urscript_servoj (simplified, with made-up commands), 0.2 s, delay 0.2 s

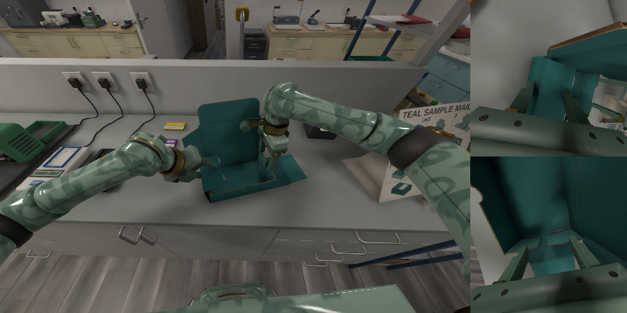R joints 82 33 -75 98 118 -118 2, 494 -143 79, -1 3 -100, 98 18 0, 73. L joints 59 40 -62 125 77 -86 114, 457 64 81, 37 -47 -80, 15 -82 55, 52. Torso joints 310. Base. Head -5 49. Camera 153 -6 484, 66 -6 -75, -8 -100 0
right: servoj([1.4242, 0.5802, -1.3167, 1.7078, 2.0588, -2.0567, 0.0299])
right: rq_move(86)
left: servoj([1.0334, 0.6972, -1.0877, 2.1747, 1.3423, -1.4939, 1.9888])
left: rq_move(134)
set_torso([0.310])
set_base([0.000, 0.000, 0.0000])
set_head([-0.0834, 0.8493])

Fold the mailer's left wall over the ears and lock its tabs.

right: servoj([1.4063, 0.5737, -1.3210, 1.6876, 2.0511, -2.0520, 0.0130])
right: rq_move(84)
left: servoj([1.2209, 0.4893, -1.3168, 2.0932, 1.3949, -1.9484, 2.3143])
left: rq_move(144)
set_base([0.000, 0.000, -0.0005])
set_head([-0.0808, 0.8491])
